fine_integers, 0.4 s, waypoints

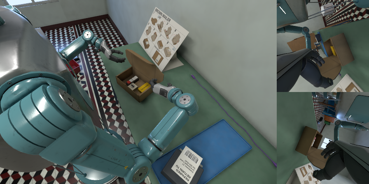R 486 -147 950, 71 56 -42, -62 79 1, 55, tips 15 12 124, 21 82 125, 4 82 126. L 452 174 949, 82 -39 -42, 43 90 0, 55, tips 15 -11 125, 21 -82 125, 4 -82 125. Base. Camera 121 -430 1467, 36 49 -79, 78 -62 -2
48646,-14704,94995,-6587,19258,4258,5516,1503,1179,12422,2106,8204,12497,364,8188,12558,45162,17448,94917,4504,19676,-2836,5534,1495,-1133,12489,2065,-8165,12496,400,-8169,12518,0,0,0

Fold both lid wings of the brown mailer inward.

51090,-10826,94987,-6891,19178,4454,5483,1509,1231,12423,2137,8203,12492,432,8236,12495,48909,16168,94893,5197,19544,-3279,5537,1454,-1184,12493,2125,-8165,12528,462,-8121,12463,-7,7,0
